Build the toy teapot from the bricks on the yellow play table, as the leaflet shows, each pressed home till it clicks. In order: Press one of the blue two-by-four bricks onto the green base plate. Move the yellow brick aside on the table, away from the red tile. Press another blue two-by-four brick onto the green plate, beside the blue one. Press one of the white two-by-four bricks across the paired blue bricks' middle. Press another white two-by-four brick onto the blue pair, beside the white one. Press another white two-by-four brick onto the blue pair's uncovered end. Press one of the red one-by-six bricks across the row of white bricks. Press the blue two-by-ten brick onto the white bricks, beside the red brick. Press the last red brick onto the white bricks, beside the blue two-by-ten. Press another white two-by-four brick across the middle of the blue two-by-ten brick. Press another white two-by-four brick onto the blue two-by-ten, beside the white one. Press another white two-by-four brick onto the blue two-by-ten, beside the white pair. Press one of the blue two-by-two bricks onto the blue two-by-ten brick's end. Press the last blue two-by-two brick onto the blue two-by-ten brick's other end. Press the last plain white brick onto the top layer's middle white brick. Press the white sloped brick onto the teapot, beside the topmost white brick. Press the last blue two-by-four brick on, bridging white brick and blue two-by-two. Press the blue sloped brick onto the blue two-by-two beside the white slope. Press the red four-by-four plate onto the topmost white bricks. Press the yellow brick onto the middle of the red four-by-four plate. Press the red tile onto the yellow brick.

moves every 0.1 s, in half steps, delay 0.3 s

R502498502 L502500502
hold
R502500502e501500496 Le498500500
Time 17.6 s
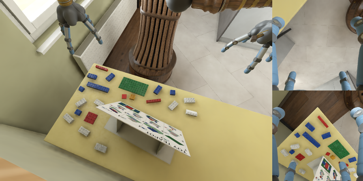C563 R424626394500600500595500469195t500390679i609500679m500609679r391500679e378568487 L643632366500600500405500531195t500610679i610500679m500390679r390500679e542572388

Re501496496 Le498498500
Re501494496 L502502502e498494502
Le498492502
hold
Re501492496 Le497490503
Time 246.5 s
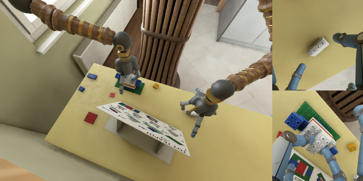C563 R487673359505600501593496464032t500476677i615500677m501528677r384500677e388572388 L584688307500600500404500529106t500563679i646500658m500437679r354500657e674613360

Rt500498501i519500488m499501501r484500489
Ri514500490r486500489
Ri509500493r490500492
Rt500502500i505500496m500497500r492500494
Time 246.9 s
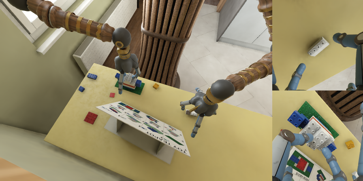C563 R487669359505600500593496464038t500471678i631500669m501529678r370500670e387570388 L584688307500600500404500529106t500563679i646500658m500437679r354500657e674613360

R501500502499498504500t500508500m500492500
R502500501499498511500t500512500m500488500
Rt500509500m500491500
Rt500508496i499500501m500488494r502500501
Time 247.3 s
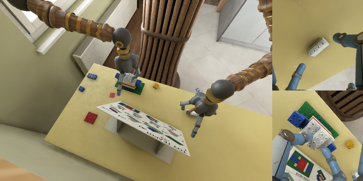C563 R487669359505600501593496464039t500471679i643500660m500530679r355500659e388570388 L584688307500600500404500529106t500563679i646500658m500437679r354500657e674613360

Rt500502500i500500499m500497500r500499500
Rt500504498i499500500m500493497
R501504502t500512494i497500503m500483491r505500504
R501510502t500500501i503500497m500501501r500501500
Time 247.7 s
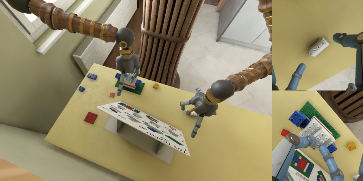C563 R487669359500600500593500464016t500482678i646500658m500518678r355500658e390570384 L585688307500600500404500529106t500563679i646500658m500437679r354500657e674613360

R501514502t500502499i504500497m500496498r501500501
R499518502t500502499i497500503m500496498r507500506
R499524502t500507496i492500506m500485490r508500506
R501524502t500502500m500493497r509500507
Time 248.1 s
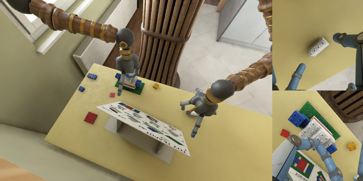C563 R487670359500600500593500464000t500490675i642500661m500507673r358500661e390571384 L584688307500600500404500529106t500563679i646500658m500437679r354500657e674613360

R502524501t500502500i492500506m500491495r508500506
R502520501t500503500i492500505m500489494r504500503
R502508501t500490507i510500492m500508506r485500488
R502498501t500492505i511500491m500504503r485500488
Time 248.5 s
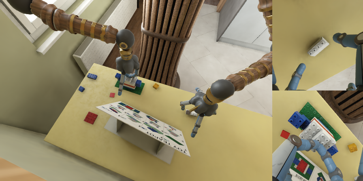C563 R486671360500600500593500464000t500493672i637500665m500507673r366500667e390572385 L584688307500600500404500529106t500563679i646500658m500437679r354500657e674613360

R502498501t500499501i506500496m500495497r491500492
R501500502t500504498i492500506m500491494r503500502
Rt500503499i492500506m500493496r508500506
Ri492500506m500496499r508500506
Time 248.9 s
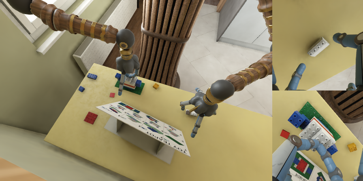C563 R487670359500600500594500465000t500490674i640500662m500508675r360500663e390571384 L584688307500600500404500529106t500563679i646500658m500437679r354500657e674613360

Rt500490504i510500492m500513505r492500494 L499502502t500497500m500503500
Rt500484504i512500491m500518505 L499520502t500492500m500508500
R499500502t500479504m500523504 L499534504t500488500m500512500e494506500
R498500501t500477503m500527503 L501530504t500488500m500512500
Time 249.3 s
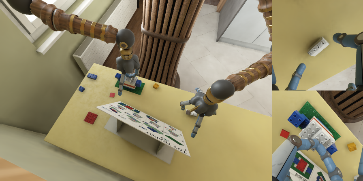C563 R487670359500600500593500465000t500491675i634500667m500507674r364500666e390571384 L585688307500600500404500529106t500563679i646500658m500437679r354500657e674613360

R498498501t500481501m500523501r498500498 L501518502t500488500m500512500
Rt500483500m500519500 Lt500488500m500512500
R499496504 Lt500488500m500512500
R493486504r497500497 L499500502t500489500m500512500
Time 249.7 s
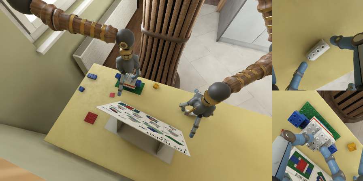C563 R487670359500600500593500464038t500470679i645500658m500528678r356500659e390571385 L584694307500600500404500529084t500552679i646500658m500448679r354500657e673614361

R479476508500504500500r497500497 Lt500493497i498500502m500511496r502500502
R449478516500514500500 Lt500483492i493500506m500527488r505500504
R420486524500524500500e447468587 L501498502t500473485m500541476r507500506
R402496529500532500500e443466609 L499482502t500471485i492500506m500541476r508500506
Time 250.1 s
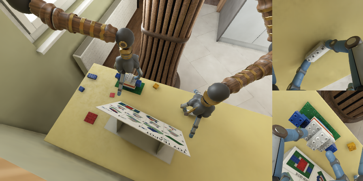C563 R486669359500600500593500464072t500454679i645500659m500546678r356500660e389570385 L584695307500600500404500529060t500539679i646500658m500459680r354500657e673614361

R398502530500534500500e452472617 L495468504t500470484i492500506m500542475r508500506
R398504530500534500500e460472619 L480458512499508498500i492500506r508500506
R400504530500534500500e468470617 L462452521500516500500i492500505r508500505
R398504528501534502500e475468613 L450454528500526500500i492500505r508500505
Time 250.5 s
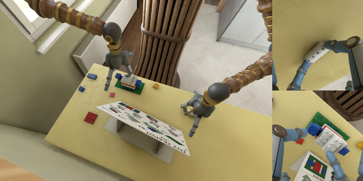C563 R470665364500600500586500449074t500453679i645500659m500547678r356500660e379564403 L584693307500600500404500529057t500538678i639500663m500461678r360500663e673614361

R400504528501534502500e484470606 L443458533500534500500i492500505r508500505
R400504530500536500500e492470604 L439464536500536500500i492500505r508500505
R400504530500536500500 L439466536500536500500i492500505r509500505
R400502530501534502500 L439466536502536499500
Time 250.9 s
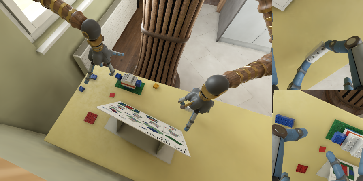C563 R448666370501600500570500428074t500453679i645500659m500547678r356500660e372557430 L577684311500600500408500540056t500537678i629500670m500461678r370500669e672612355

R402502529501534502500 L439466536502536499500i497500501r505500503e454494438
R406502526499532502500 L439468534500536500500r505500502e450494439
R413502524498526501500 L439472536500536500500e445496443
R437502520500516500500 L435474537501536502500i497500501r502500500e439498444
